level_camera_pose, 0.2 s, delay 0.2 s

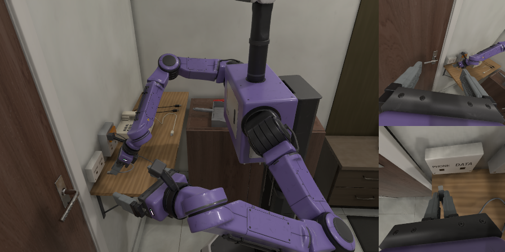R -336 753 861, -59 80 -3, -4 0 100, 14. L -137 448 459, -74 28 61, 63 -4 78, 94. Base. Camera 839, -2 54 84, 100 4 0
R416688465441580497496500600014 L466612365426528561563496578094 B500500500

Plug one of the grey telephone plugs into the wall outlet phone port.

R410689466441580505508500600000
